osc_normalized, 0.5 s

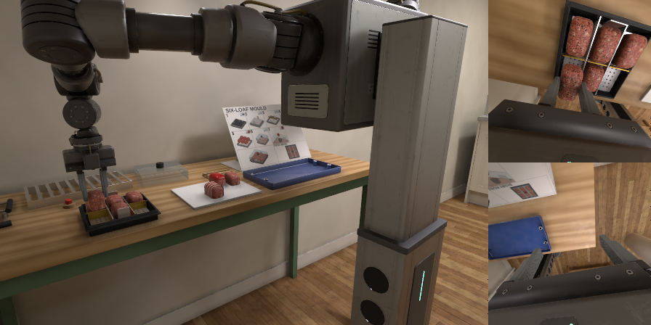R 428 -466 1163, 0 0 -100, 0 -100 0, 110. L 397 577 973, 0 0 -100, -6 -100 0, 35. Base. Camera -410 699 1237, 77 -58 -25, -60 -80 -2

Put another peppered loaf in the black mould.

[0.000, 0.000, 0.000, 0.000, 0.000, 0.000, -1.00, -0.003, -0.004, -0.102, -0.001, 0.014, 0.014, 0.37, 0.000, 0.000, 0.000]
